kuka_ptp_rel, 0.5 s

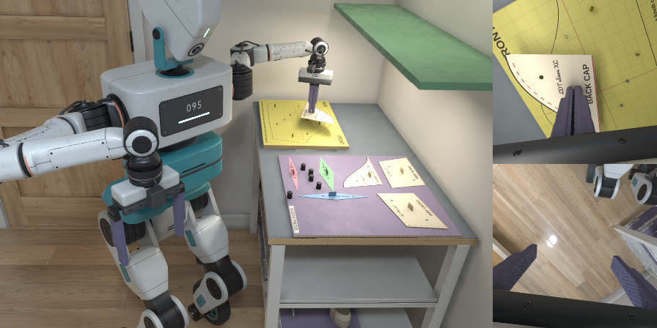R joints 108 66 -91 126 -75 98 -120, 349 -268 167, 0 0 -100, 0 100 0, 128. L joints 94 139 -87 82 -93 96 -115, -20 720 89, 1 -1 -100, -85 -53 0, 1. Torso joints 289. Base. Camera 1005 -626 795, -62 60 -51, 68 73 3

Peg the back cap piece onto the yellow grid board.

R: PTP_REL {A1 -0.52, A2 0.17, A3 -0.33, A4 0.23, A5 -0.63, A6 -0.54, A7 -0.07}
L: PTP_REL {A1 2.35, A2 -8.39, A3 -2.05, A4 -32.03, A5 -3.18, A6 -3.09, A7 -10.09}
L: GRIP(0.0)
SET_torso({t1 4.4})
